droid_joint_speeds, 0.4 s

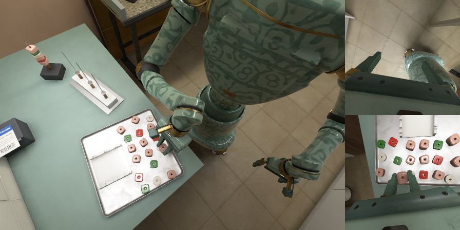R joints 50 18 -52 114 81 -151 -45, 501 -104 833, 42 -13 -90, -30 -95 -1, 28. L joints -8 34 -4 124 71 -120 62, 305 323 673, 0 0 -100, 0 -100 0, 110. Torso joints 247. Base. Camera 606 -28 1413, -37 -19 -91, -54 84 5

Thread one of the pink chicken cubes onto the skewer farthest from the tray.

[0.06, 0.86, 0.12, 0.68, 0.46, 0.26, -0.10, 0.79, 0.00, 0.00, 0.00, -0.01, 0.00, 0.01, -0.01, 0.00, 0.001, 0.000, 0.000, 0.000]
